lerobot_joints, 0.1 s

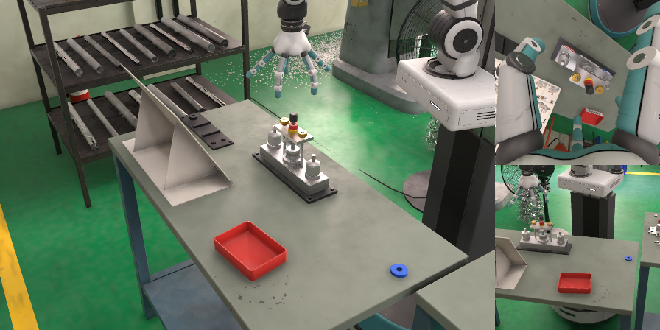R joints 5 10 113 0 56 -90, 519 -37 265, 0 0 -100, 8 100 0, 150, tips 0 -83 147, 113 -37 129, 49 67 147, -49 67 147, -113 -37 129. Torso joints 752. Base. Camera 906 1274 857, -16 -83 -54, -98 21 -3
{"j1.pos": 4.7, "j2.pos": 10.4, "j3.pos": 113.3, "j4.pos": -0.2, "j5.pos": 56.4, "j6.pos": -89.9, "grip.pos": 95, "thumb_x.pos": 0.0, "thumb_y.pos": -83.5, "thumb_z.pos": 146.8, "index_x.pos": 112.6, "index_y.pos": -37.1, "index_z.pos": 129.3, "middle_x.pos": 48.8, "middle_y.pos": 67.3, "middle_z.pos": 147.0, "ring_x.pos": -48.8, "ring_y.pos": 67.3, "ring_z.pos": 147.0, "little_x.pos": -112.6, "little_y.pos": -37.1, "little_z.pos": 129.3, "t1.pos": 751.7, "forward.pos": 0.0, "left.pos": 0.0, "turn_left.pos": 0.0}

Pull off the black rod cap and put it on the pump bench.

{"j1.pos": 3.8, "j2.pos": 10.5, "j3.pos": 113.3, "j4.pos": 0.1, "j5.pos": 56.3, "j6.pos": -82.9, "grip.pos": 84, "thumb_x.pos": 0.0, "thumb_y.pos": -74.4, "thumb_z.pos": 146.8, "index_x.pos": 112.6, "index_y.pos": -37.1, "index_z.pos": 129.4, "middle_x.pos": 42.8, "middle_y.pos": 58.3, "middle_z.pos": 147.0, "ring_x.pos": -42.8, "ring_y.pos": 58.3, "ring_z.pos": 147.0, "little_x.pos": -112.6, "little_y.pos": -37.1, "little_z.pos": 129.4, "t1.pos": 751.7, "forward.pos": 0.0, "left.pos": 0.0, "turn_left.pos": 0.0}
